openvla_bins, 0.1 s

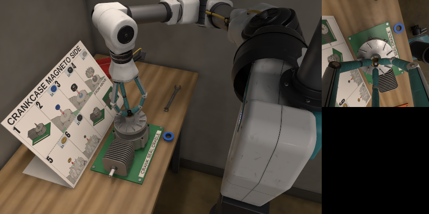R -104 9 902, 1 70 71, 38 65 -65, 17, tips 0 -15 199, 13 7 200, -13 8 200. Base. Camera 815, 0 -70 -71

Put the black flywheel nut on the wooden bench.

128 128 128 128 160 160 16 128 131 128 126 127 128 130 127 128 128 128 128
